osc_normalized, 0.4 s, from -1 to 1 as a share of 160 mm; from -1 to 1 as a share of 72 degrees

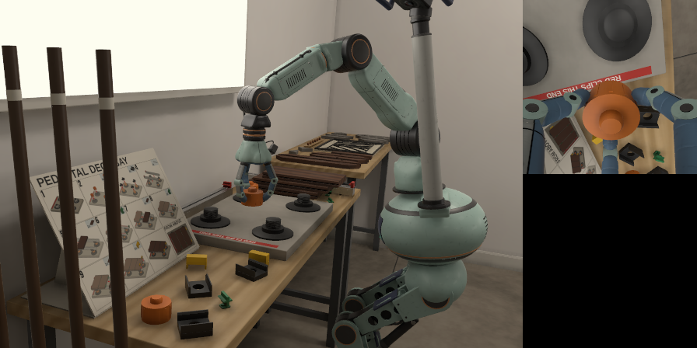R 344 461 159, -1 1 -100, -69 73 1, 52, tips 0 -33 147, 30 17 146, -29 17 146. Base. Camera -94 1638 499, 32 -92 -22, -94 -34 5

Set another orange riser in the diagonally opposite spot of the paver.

[0.005, -0.006, -0.211, 0.000, 0.000, 0.000, 0.48, 0.000, 0.000, 0.000, 0.000, 0.000, 0.000, 0.000, 0.000, 0.000, 0.000, 0.000, 0.000]
